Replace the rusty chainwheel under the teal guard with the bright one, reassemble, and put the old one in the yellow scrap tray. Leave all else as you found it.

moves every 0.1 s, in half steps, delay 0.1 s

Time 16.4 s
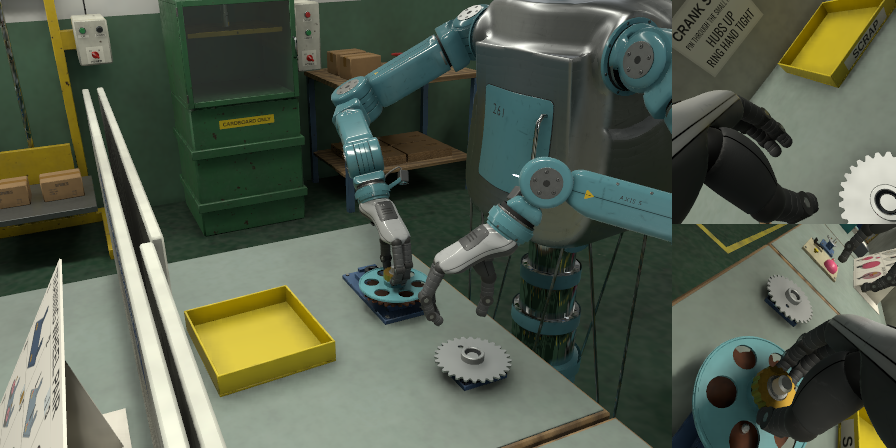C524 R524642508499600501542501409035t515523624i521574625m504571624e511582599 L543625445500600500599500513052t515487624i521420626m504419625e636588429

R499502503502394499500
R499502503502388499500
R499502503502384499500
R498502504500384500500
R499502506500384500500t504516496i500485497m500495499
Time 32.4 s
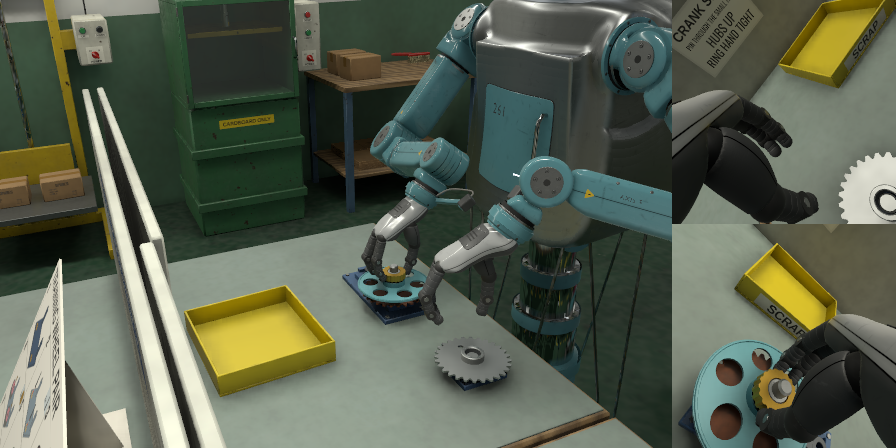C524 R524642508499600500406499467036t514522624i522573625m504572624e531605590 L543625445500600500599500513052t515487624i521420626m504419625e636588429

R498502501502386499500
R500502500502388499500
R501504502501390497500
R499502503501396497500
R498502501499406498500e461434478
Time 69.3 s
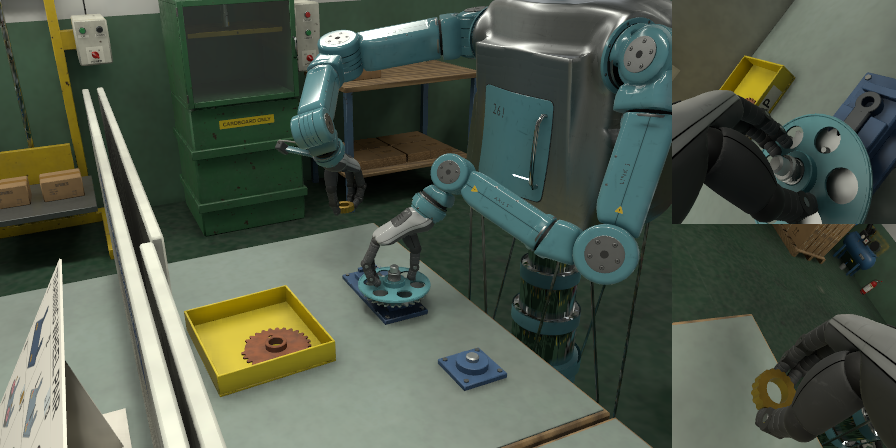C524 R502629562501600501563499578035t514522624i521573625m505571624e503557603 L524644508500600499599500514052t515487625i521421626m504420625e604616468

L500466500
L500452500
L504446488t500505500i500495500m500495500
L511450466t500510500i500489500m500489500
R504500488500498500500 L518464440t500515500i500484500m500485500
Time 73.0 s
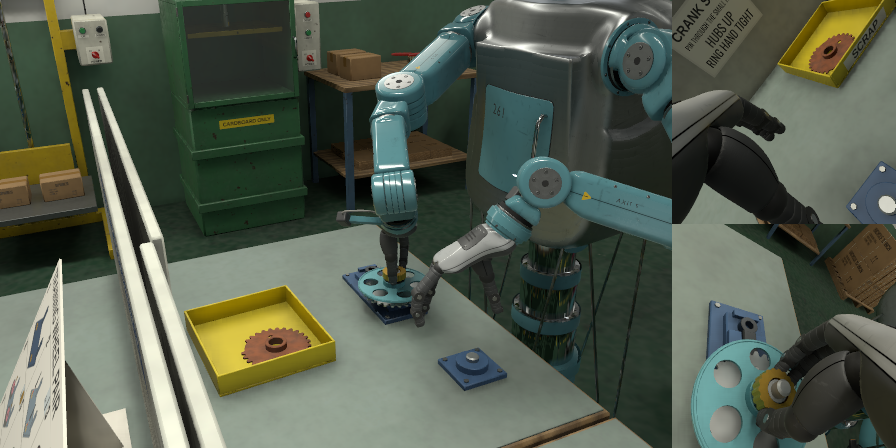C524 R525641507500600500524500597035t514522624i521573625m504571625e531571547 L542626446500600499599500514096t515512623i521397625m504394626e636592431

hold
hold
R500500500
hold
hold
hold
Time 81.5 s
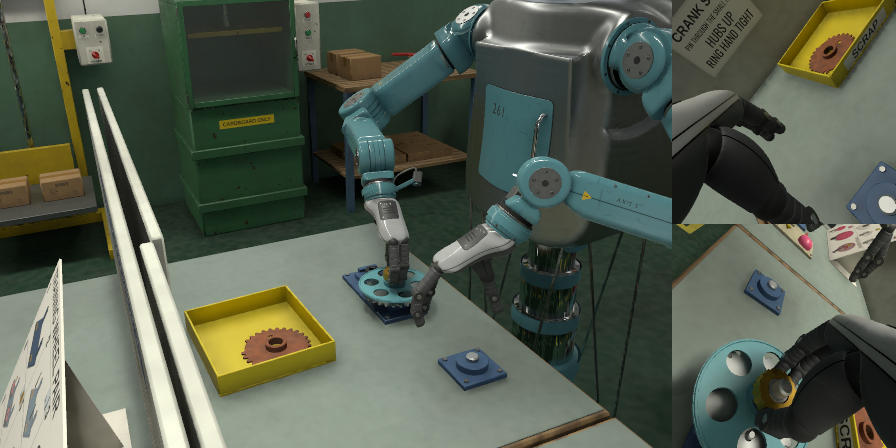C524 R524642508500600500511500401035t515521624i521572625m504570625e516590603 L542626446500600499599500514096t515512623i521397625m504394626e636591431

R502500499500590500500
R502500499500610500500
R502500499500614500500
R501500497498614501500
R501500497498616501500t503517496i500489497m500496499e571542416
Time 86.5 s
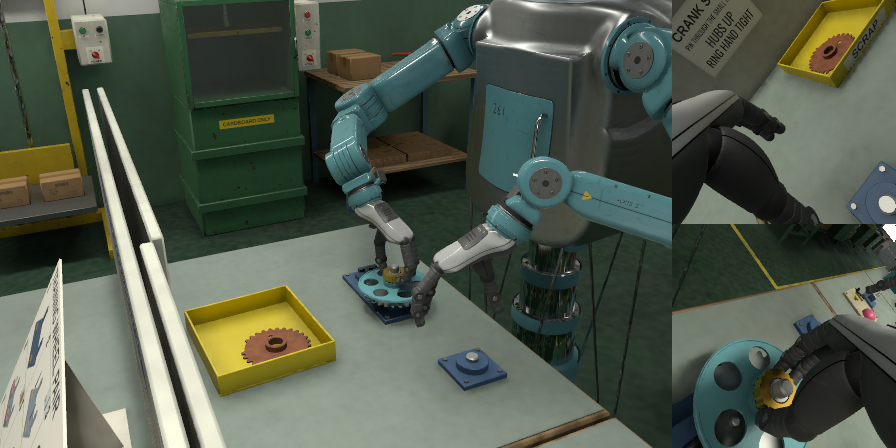C524 R524642508499600500559501420035t515522624i522573625m503571625e513585593 L542626446500600499599500514096t515512623i521397625m504394626e636591431

R503500501500596500500
R502500499499598498500
R502500499497604499500
R501500497498612501500
R501500497500616500500
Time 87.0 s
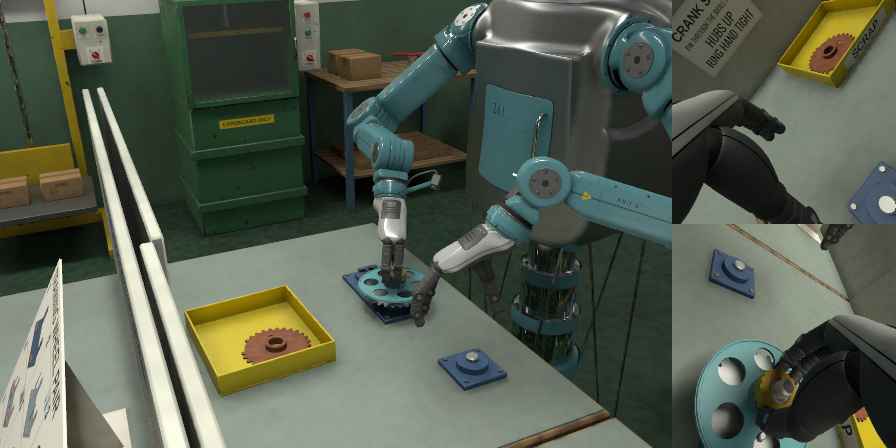C524 R525642508500600500472500404035t514522624i522573625m503572625e520595604 L542626446500600499599500514096t515512623i521397625m504394626e636591431

R499498498500616500500
R499498498500616500500t504520495i499487497
R499500498500614500500t502511498i499493499m501496499e570532410
R499498498501610502500t500501500i500499500m500499500
R502498499503580501500t500499500i500501500m500501500e532498426
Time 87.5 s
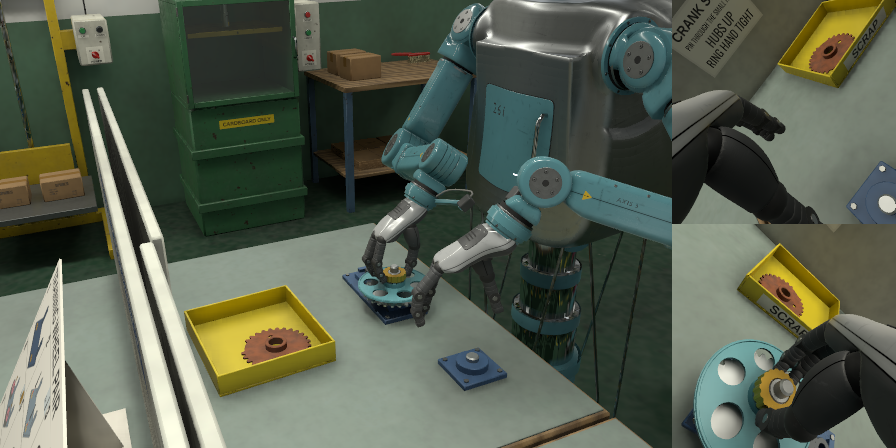C524 R524642508500600499403500476036t514521624i521573625m504572625e538610588 L542626446500600499599500514096t515512623i521397625m504394626e636591431

R502502499503524501500t500499500i500502500m500502500
R500504500503472501500t500499500i500502500m500502500e468488521
R500502500501438502500t500498500i500503500m500503500
R500502500502416499500t500493500i500506500m500507500
R501502502502398499500t501493500
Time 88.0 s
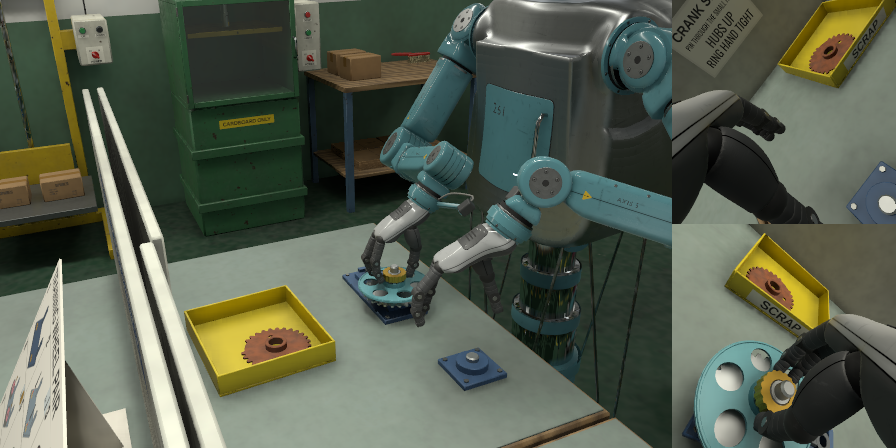C524 R524642507499600499405499469043t514518624i522576626m503575625e537608585 L542626446500600499599500514096t515512623i521397625m504394626e636591431

R499500503502388499500t501495500
R501500502500386500500t501499500m501501500
R500500500500386500500
R500502500502388499500
R498500501501392497500
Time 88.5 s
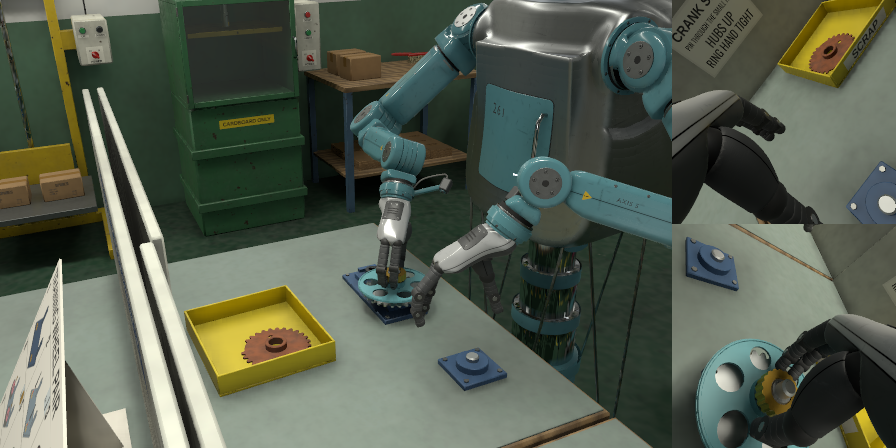C524 R525643508499600501476500403052t515513624i522580626m504580625e522597602 L542626446500600499599500514096t515512623i521397625m504394626e636591431

R497500499499398498500
R494498499499404498500
R498498497500404500500
R501498497500400500500
R502498499500392500500
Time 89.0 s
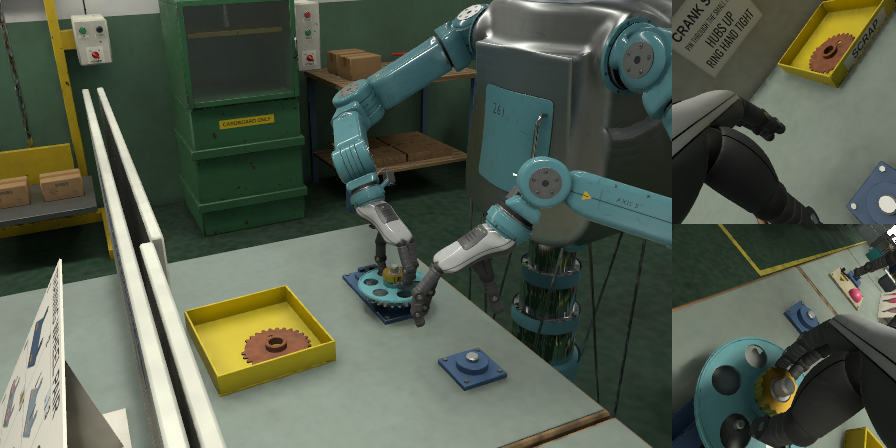C524 R524643508499600500562501422052t515513624i522580626m504580625e512583596 L542626446500600499599500514096t515512623i521397625m504394626e636591431

R502498499502388499500
R502500499502386499500
R500500500500386500500
R500500500501386502500
R500500500501386502500
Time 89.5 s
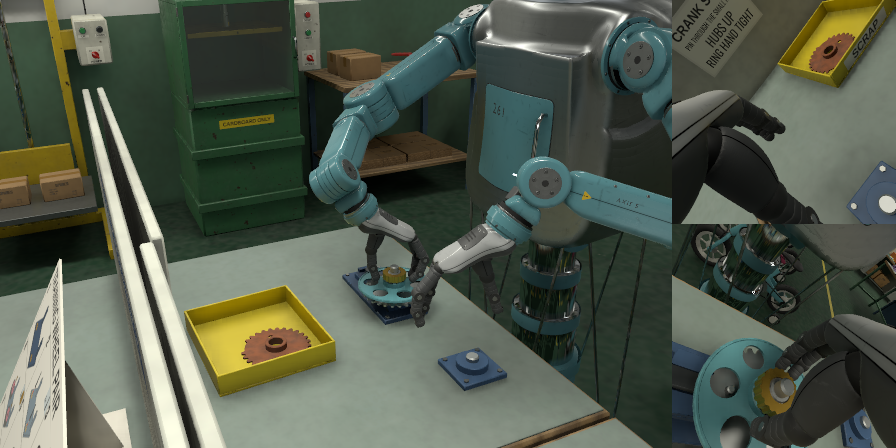C524 R524642507500600499599500512052t515513624i522580626m504580625e518579569 L542626446500600499599500514096t515512623i521397625m504394626e636591431

R500500500501386502500
R500500500502386503500t500502500i499499500m500499500
R498500501501394504500t500507500i499493500m500493500e535480455
R497500499501406504500t500508500i500492500m500492500
R498500501501436502500i500496500m500498500
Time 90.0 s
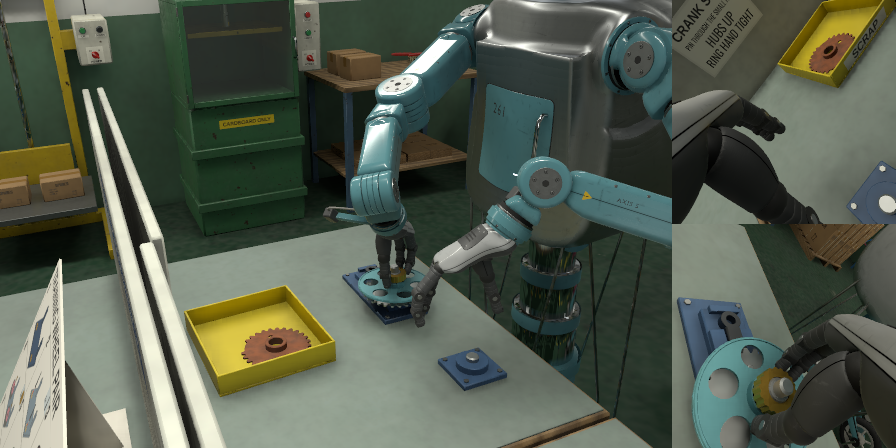C524 R524642507500600499543501590045t515516625i521577626m504577625e532572548 L542626446500600499599500514096t515512623i521397625m504394626e636591431

Rt500501500i500498500m500498500
Ri500498500
Rt500508498i500493499m500496499
Rt501516497i500489498m500494499
R499500498500530500500t501520495i500487497m500494498
R500500500500572500500t502519496
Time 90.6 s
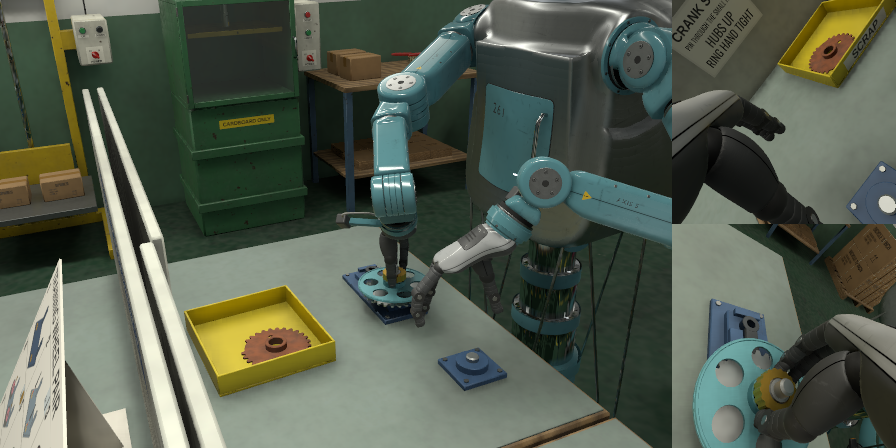C524 R524642508500600500525500597037t515520624i521573626m504572625e532571547 L542626446500600499599500514096t515512623i521397625m504394626e636591431

R500500500500600500500t503519496i499486497m500493499
R498500501500610500500
R500500500500612500500
R500500500498612501500m500494498
R498500501497612499500e439534613
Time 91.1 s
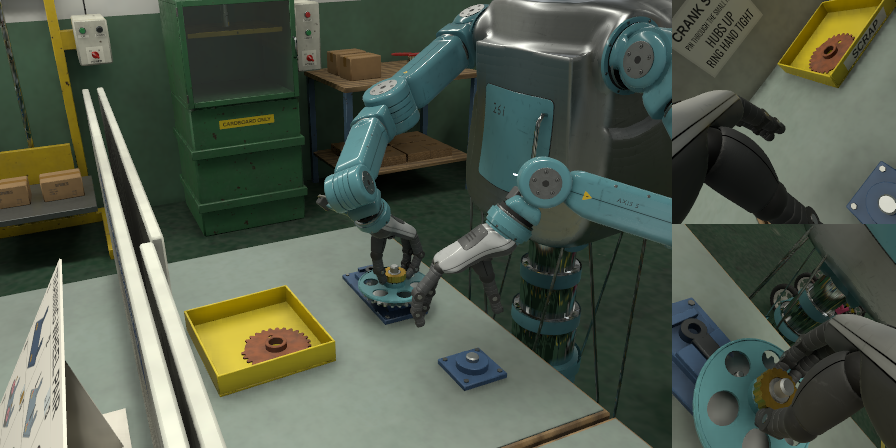C524 R524642507500600500589500545035t515521624i521572625m504571625e525576556 L542626446500600499599500514096t515512623i521397625m504394626e636591431

R498500501499614498500
R500502500499614498500
R500500500499614498500e477526617
R500500500497610499500
R501500502499602498500
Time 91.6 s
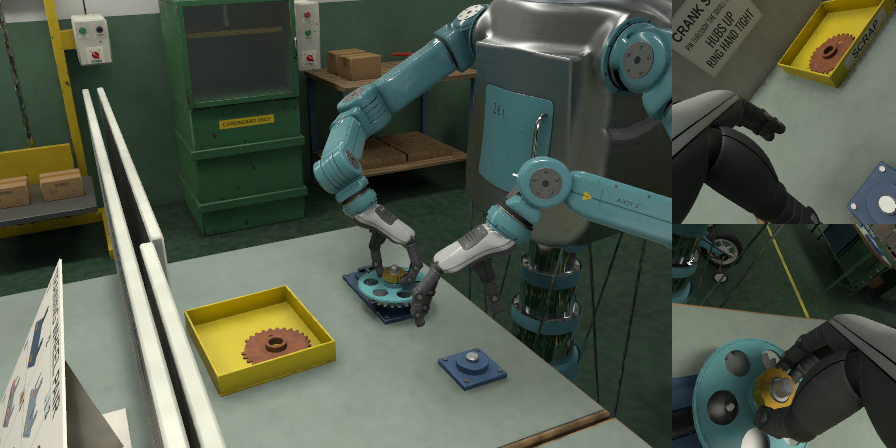C524 R524642507499600500584501446035t516521624i521572626m504571625e514584586 L542626446500600499599500514096t515512623i521397625m504394626e636591431

R501500502500598500500e508526569
R503502501500598500500
R503500501499600498500
R502500499499606498500
R502500499500612500500
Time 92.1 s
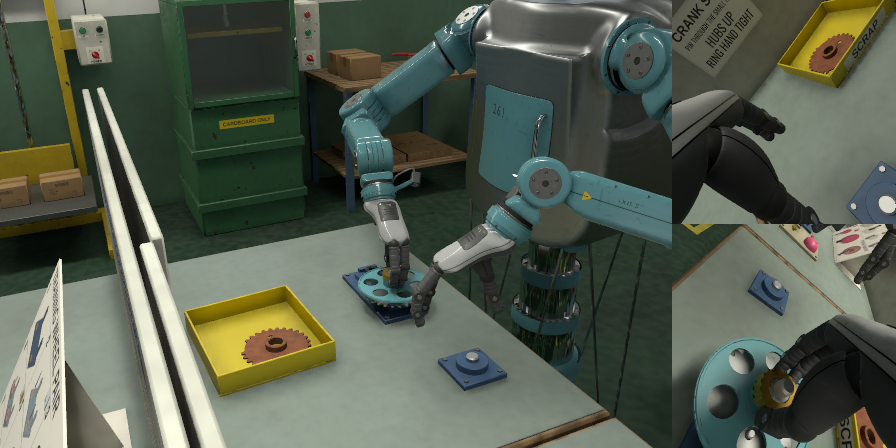C524 R524642508500600500508500400035t515521624i521572626m504571625e516591603 L542626446500600499599500514096t515512623i521397625m504394626e636591431

R501500497498614501500
R501500497498614501500
R501498497500616500500
R501498497500614500500t501514497i499490498m500496499
R501498497501610502500t500504500i500497500m500499500e567522407
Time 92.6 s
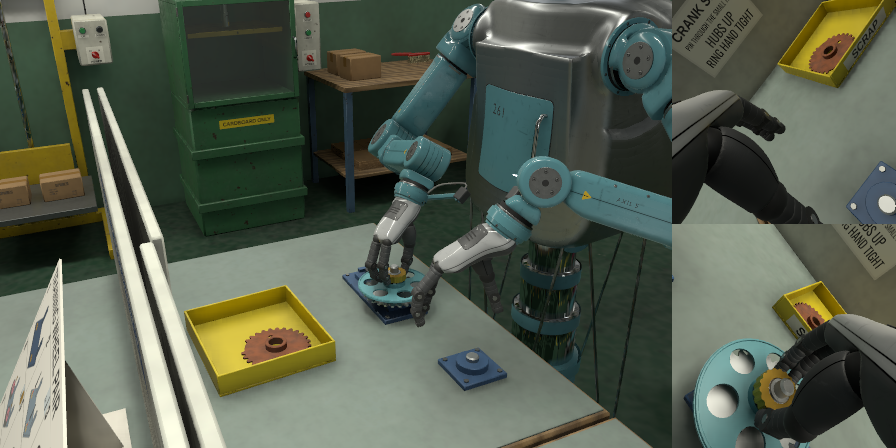C524 R524643508500600499418500442036t515521624i521572625m504571625e534608594 L542626446500600499599500514096t515512623i521397625m504394626e636591431

R502498499501588502500t501500500i500501500m500501500e537498422
R502498499501514502500t501499500i500502500m500502500e486486486
R502500499503436501500t501499500i500502500m500502500
R501502502503398501500t501499500i500503500m500502500
R501502502502388499500t500495500i500506500m500506500
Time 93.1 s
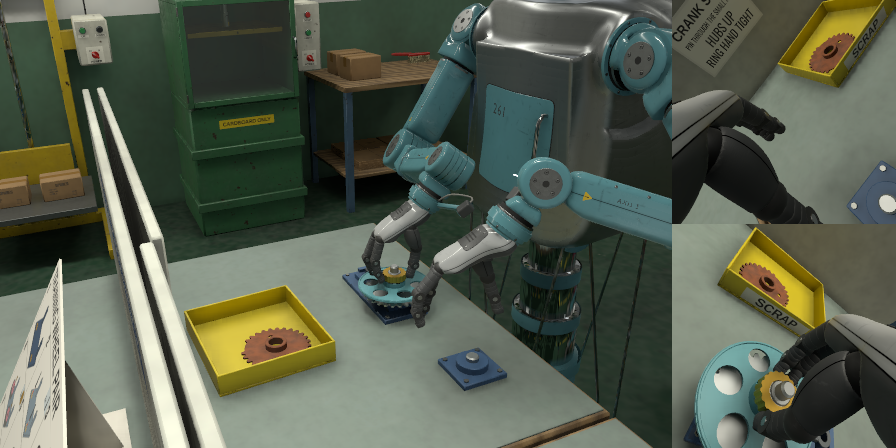C524 R524642507499600499403499474040t515518625i521574626m504573625e537609586 L542626446500600499599500514096t515512623i521397625m504394626e636591431

R501502502502384499500t500494500i500506500m500507500
R501502502502384499500
R503502501502384499500t500498500
R500500500502386499500
R498500501500394500500t500501500
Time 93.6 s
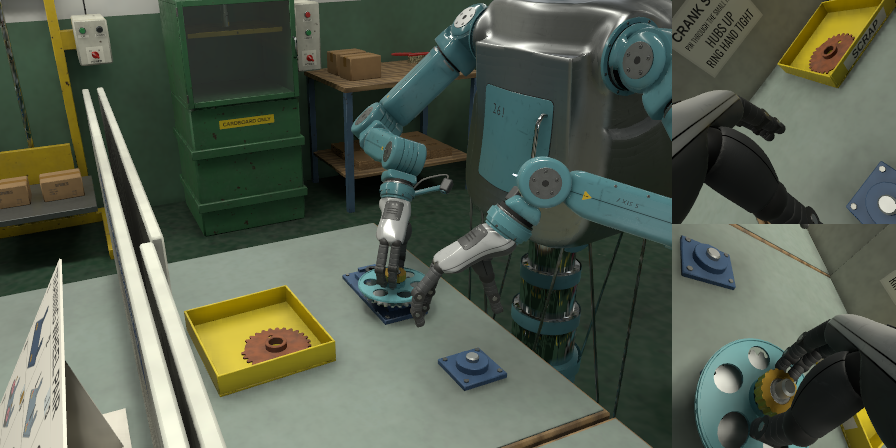C524 R525643508499600500473500404053t515512625i521580626m504580625e521596603 L542626446500600499599500514096t515512623i521397625m504394626e636591431

R497500499499402498500
R497500499501404497500
R499498498502402499500
R501498497500398500500
R501498497499392498500
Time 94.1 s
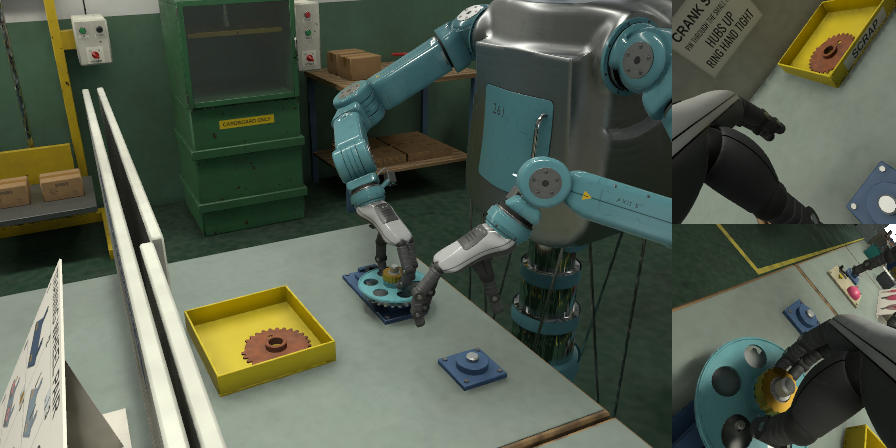C524 R524643508499600501561501421052t515513625i521580626m504580625e512584595 L542626446500600499599500514096t515512623i521397625m504394626e636591431

R502500499500388500500
R500500500500386500500
R500500500501386502500e540462380
R500498500501386502500
R500498500502386503500
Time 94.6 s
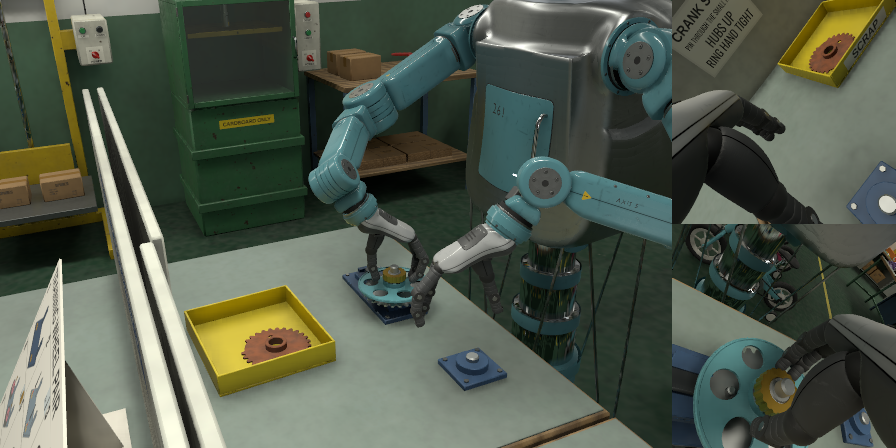C524 R524643507500600499600500510052t515513625i521580626m504580625e518578567 L542626446500600499599500514096t515512623i521397625m504394626e636591431

R500500500502386503500
R498500501502388503500t500505500i500495500m500495500
R498500501501390502500t500511500i500489500m500489500
R497500499501412502500t500504500i500497500m500499500
R500500500501454502500i500498500m500499500
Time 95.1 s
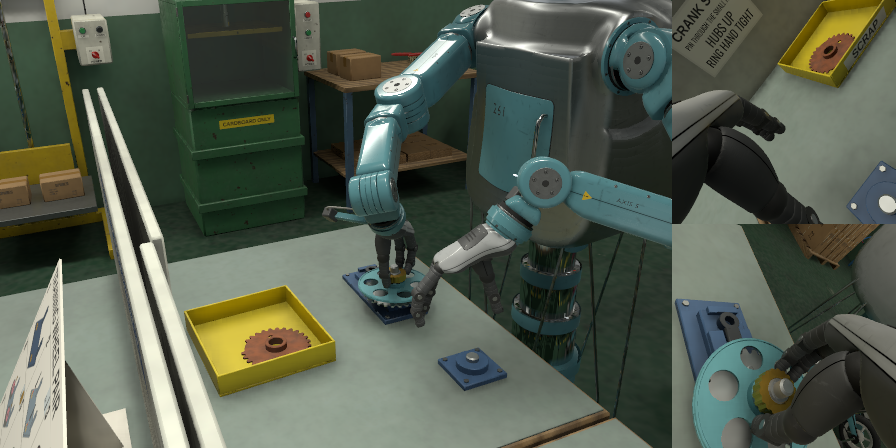C524 R524642508501600500543500590044t515517625i521576626m504576625e532573547 L542626446500600499599500514096t515512623i521397625m504394626e636591431

Rt500499500i500498500m500496500
Rt501507499i500492499m500495500
Rt501515497i500488498m500494499
R499502498498520501500t502521495i500485496m500494498
R499502498498560501500
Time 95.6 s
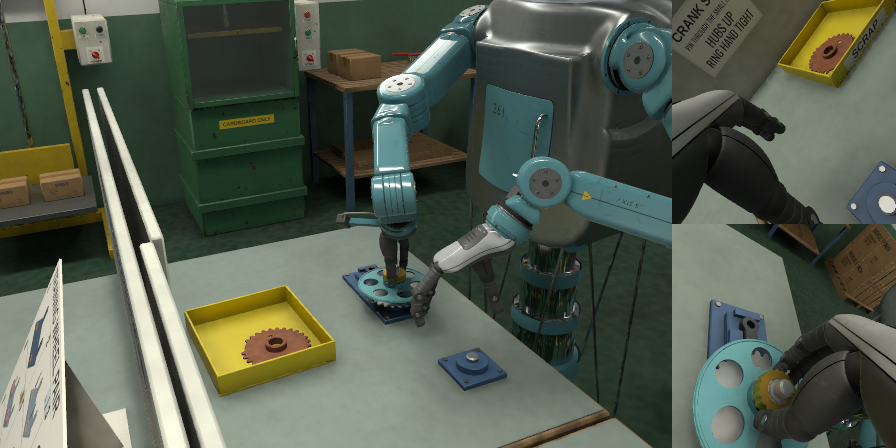C524 R524642508500600500524500597037t515520625i521573626m504571625e532572547 L542626446500600499599500514096t515512623i521397625m504394626e636591431

R500500500500592500500t502520495i499484496m501493498e484504516
R500500500500608500500
R499500498499612498500
R500500500497614499500t503520495
R500500500499600498500e444522593
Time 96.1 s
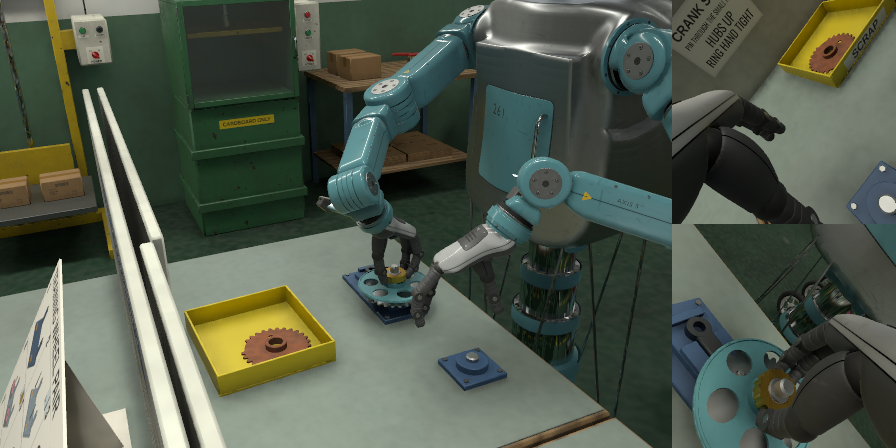C524 R524642507499600500586500551035t514522624i522572625m504571625e525575555 L542626446500600499599500514096t515512623i521397625m504394626e636591431

R500500500499570498500
R500500500500546500500
R500500500500538500500
R500500500499538498500
R500500500499538498500
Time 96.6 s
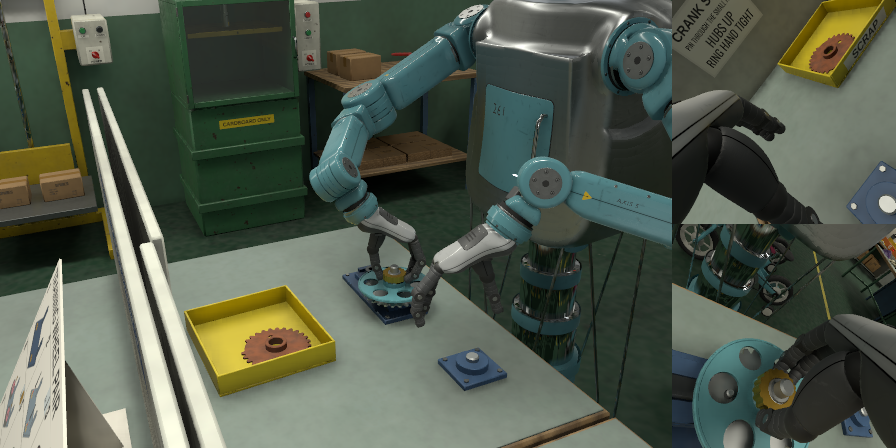C524 R524642507500600500600500490035t514521624i522572625m504571625e516579572 L542626446500600499599500514096t515512623i521397625m504394626e636591431

R500500500498550501500t504520495m500494498
R500500500498580501500
R500500500500600500500e484514595
R498500501499604498500
R501502502499600498500e501516574
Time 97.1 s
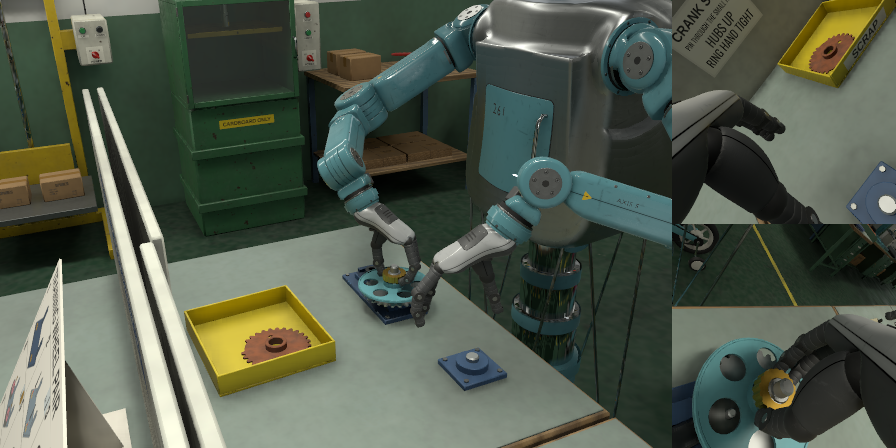C524 R524642507499600500576501435035t515521624i522572625m504570625e513583590 L542626446500600499599500514096t515512623i521397625m504394626e636591431

R501500502499596498500
R503500501499596498500
R503502501500600500500
R502500499500608500500
R501500497500614500500
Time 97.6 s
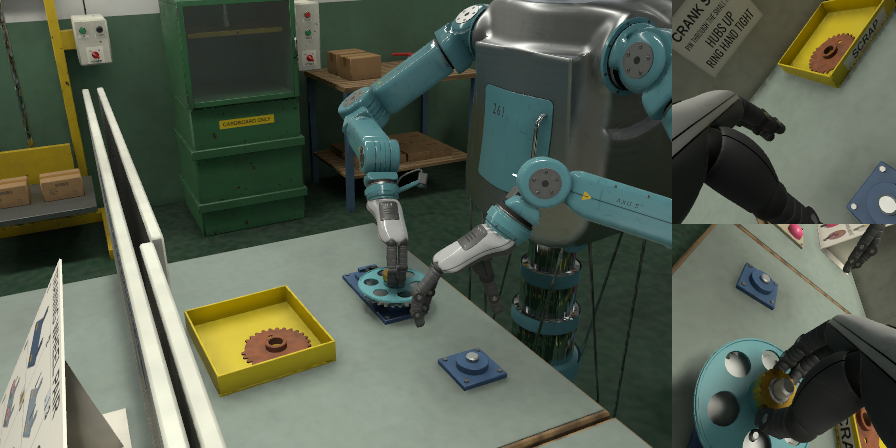C524 R524643508500600500496500400035t515521624i522572626m504570625e516591603 L542626446500600499599500514096t515512623i521397625m504394626e636591431

R499500498500616500500
R499500498500616500500
R501498497500616500500t504518496i499486497m500495499
R501498497501612502500t502509499i499494499m500498500
R501498497501606502500t500501500i500501500m500501500e563516407
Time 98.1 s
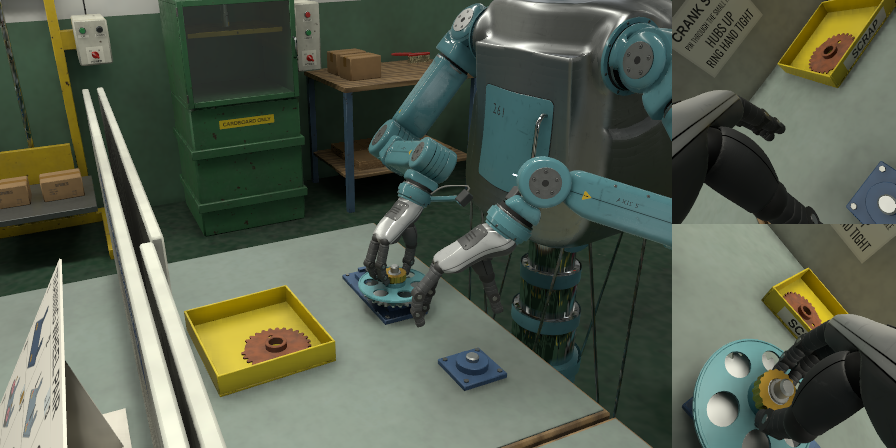C524 R524643508501600499412500453035t515521624i522571625m504570625e534607591 L542626446500600499599500514096t515512623i521397625m504394626e636591431

R502498499501546502500t500499500
R502500499503462501500t501499500i500502500m500502500
R500502500503408501500t501498500i500502500m500502500
R501502502503390501500t500497500i500504500m500504500e431468584
R501502502503386501500t500494500i500507500m500508500
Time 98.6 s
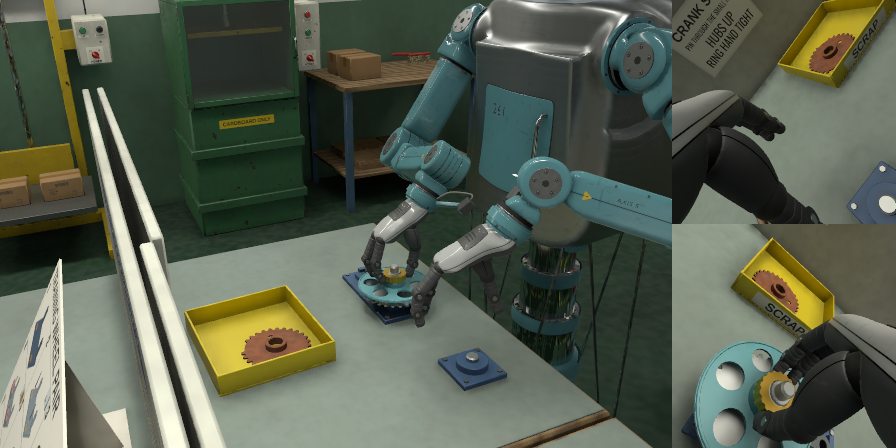C524 R524642507500600499407499462040t515518625i522574626m504573625e536608588 L542626446500600499599500514096t515512623i521397625m504394626e636591431

R501500502502386499500
R501502502502386499500t500497500e432434550
R501502502502386499500
R498502501501392497500t500501500
R496500501501400497500
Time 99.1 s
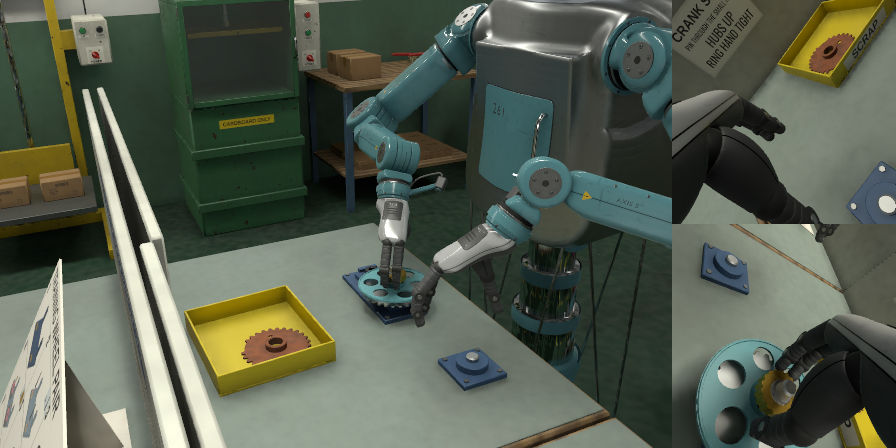C524 R525643508499600501486501401053t515513625i522580626m504580625e518593603 L542626446500600499599500514096t515512623i521397625m504394626e636591431

R496500501500404500500
R496500498500406500500
R499498498502404499500
R501498497502398499500
R502500499500390500500
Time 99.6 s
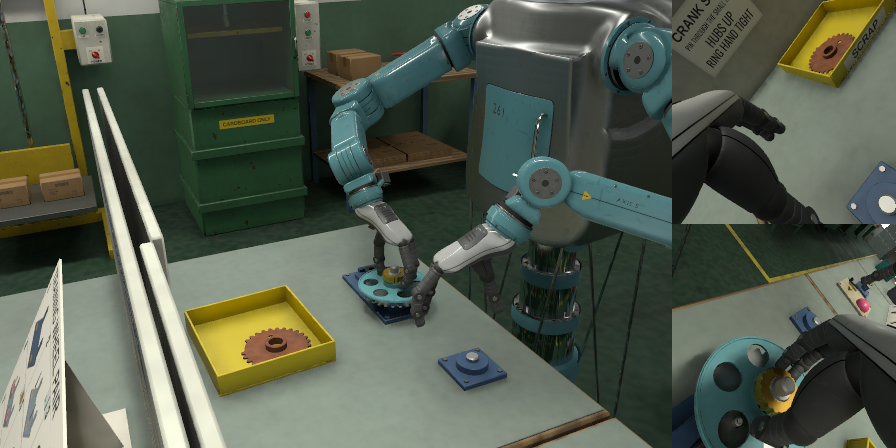C524 R524643508499600500568501427052t515513625i522580626m504580625e512582593 L542626446500600499599500514096t515512623i521397625m504394626e636591431

R502498499500386500500
R502498499500386500500e535468380
R500500500501386502500
R498500501501386502500
R500500500502386503500
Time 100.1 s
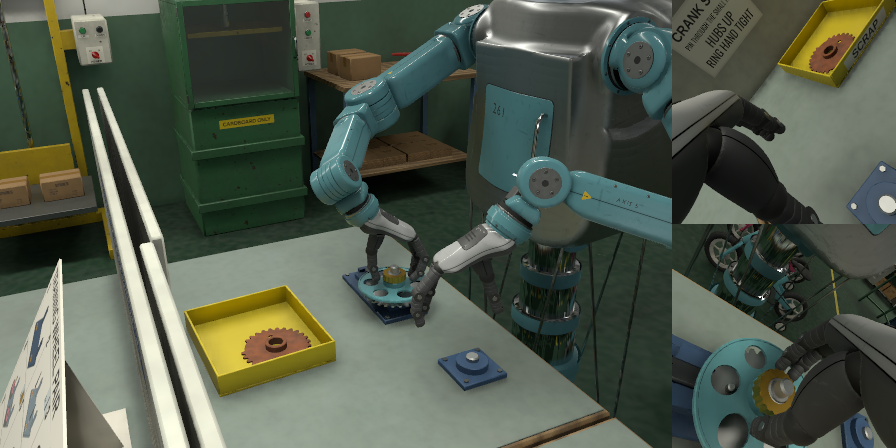C524 R524642507500600499598500520052t515513625i522580626m504580625e519576564 L542626446500600499599500514096t515512623i521397625m504394626e636591431

R500500500502386503500t500502500i500497500m500498500
R498500501502388503500t500508500i500492500m500492500
R497500499502398503500t500502500i499498500m500498500
R497500499501434502500t500508499i499496499m500498499
R500500500500474500500t500502500i500496500m500497500
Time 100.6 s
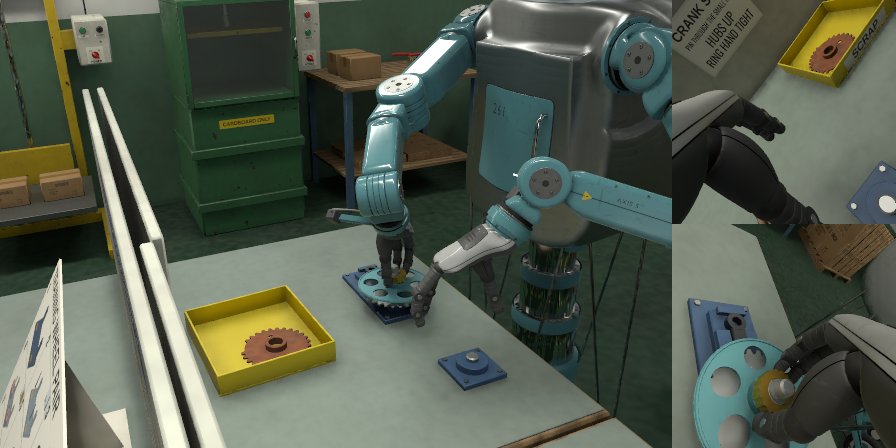C524 R524642508500600500535500594042t515518625i521575626m504576625e532572547 L542626446500600499599500514096t515512623i521397625m504394626e636591431

Rt500504500i500495500m500495500
Rt500498500i500501500
Rt500501500i500499500
Rt501511498i500492498m500498499
Rt501521495i500485497m501494498e498486494
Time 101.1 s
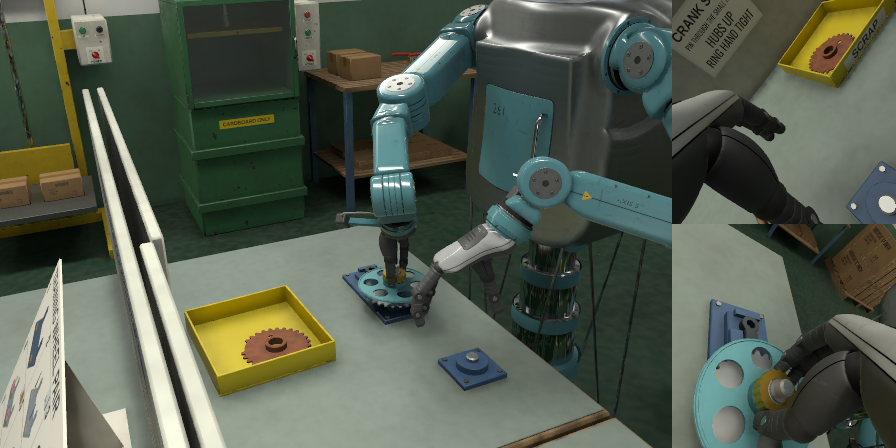C524 R524642508500600500524500597040t515519624i521574626m504573625e532572547 L542626446500600499599500514096t515512623i521397625m504394626e636591431

Rt502523494i499484496m501493497e497476492
Rt501523494m501493498e499476491
R500500500500516500500i499484496m500492498
R500500500500542500500t502523494
R500500500500570500500
